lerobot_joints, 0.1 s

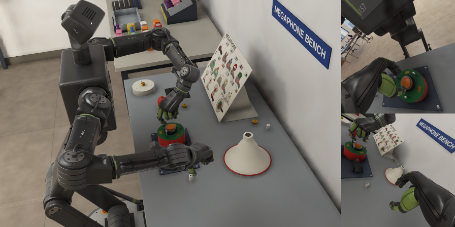R joints 64 105 -74 116 131 -41 -54, 362 -378 200, 15 16 -98, 69 69 22, 51, tips 15 13 125, 24 80 126, 6 79 125, -10 40 66, -22 39 59. L joints 87 17 -97 96 123 -80 -86, 319 -4 141, -1 3 -100, 94 34 0, 40, tips 15 -19 125, 24 -74 126, 6 -74 125, -10 -40 66, -21 -39 59. Torso joints 455. Base. Camera 166 -1356 1163, 10 80 -59, 98 -18 -8
{"right_j1.pos": 64.1, "right_j2.pos": 105.0, "right_j3.pos": -74.3, "right_j4.pos": 116.5, "right_j5.pos": 130.6, "right_j6.pos": -41.2, "right_j7.pos": -53.7, "right_grip.pos": 53, "right_thumb_x.pos": 15.2, "right_thumb_y.pos": 13.4, "right_thumb_z.pos": 124.7, "right_index_x.pos": 24.0, "right_index_y.pos": 79.6, "right_index_z.pos": 125.7, "right_middle_x.pos": 6.2, "right_middle_y.pos": 79.4, "right_middle_z.pos": 125.3, "right_ring_x.pos": -9.8, "right_ring_y.pos": 40.3, "right_ring_z.pos": 65.9, "right_little_x.pos": -21.6, "right_little_y.pos": 39.3, "right_little_z.pos": 59.2, "left_j1.pos": 86.9, "left_j2.pos": 17.2, "left_j3.pos": -96.7, "left_j4.pos": 95.9, "left_j5.pos": 123.4, "left_j6.pos": -80.4, "left_j7.pos": -86.3, "left_grip.pos": 42, "left_thumb_x.pos": 15.4, "left_thumb_y.pos": -18.9, "left_thumb_z.pos": 124.7, "left_index_x.pos": 24.1, "left_index_y.pos": -74.2, "left_index_z.pos": 125.7, "left_middle_x.pos": 6.2, "left_middle_y.pos": -74.1, "left_middle_z.pos": 124.9, "left_ring_x.pos": -10.2, "left_ring_y.pos": -40.2, "left_ring_z.pos": 65.6, "left_little_x.pos": -21.5, "left_little_y.pos": -38.5, "left_little_z.pos": 59.0, "t1.pos": 455.5, "forward.pos": 0.0, "left.pos": 0.0, "turn_left.pos": 0.0}

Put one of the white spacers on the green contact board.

{"right_j1.pos": 64.1, "right_j2.pos": 105.0, "right_j3.pos": -74.2, "right_j4.pos": 116.6, "right_j5.pos": 130.5, "right_j6.pos": -41.2, "right_j7.pos": -53.5, "right_grip.pos": 53, "right_thumb_x.pos": 15.0, "right_thumb_y.pos": 13.6, "right_thumb_z.pos": 124.8, "right_index_x.pos": 23.9, "right_index_y.pos": 79.4, "right_index_z.pos": 125.7, "right_middle_x.pos": 6.2, "right_middle_y.pos": 79.2, "right_middle_z.pos": 125.3, "right_ring_x.pos": -9.8, "right_ring_y.pos": 40.4, "right_ring_z.pos": 65.7, "right_little_x.pos": -21.4, "right_little_y.pos": 39.2, "right_little_z.pos": 58.7, "left_j1.pos": 87.1, "left_j2.pos": 19.8, "left_j3.pos": -96.4, "left_j4.pos": 97.5, "left_j5.pos": 123.6, "left_j6.pos": -80.5, "left_j7.pos": -85.7, "left_grip.pos": 37, "left_thumb_x.pos": 15.4, "left_thumb_y.pos": -22.9, "left_thumb_z.pos": 124.7, "left_index_x.pos": 24.1, "left_index_y.pos": -71.2, "left_index_z.pos": 125.7, "left_middle_x.pos": 6.2, "left_middle_y.pos": -71.1, "left_middle_z.pos": 125.9, "left_ring_x.pos": -10.2, "left_ring_y.pos": -40.2, "left_ring_z.pos": 65.8, "left_little_x.pos": -21.0, "left_little_y.pos": -38.6, "left_little_z.pos": 58.6, "t1.pos": 455.5, "forward.pos": 0.1, "left.pos": -0.1, "turn_left.pos": 0.0}
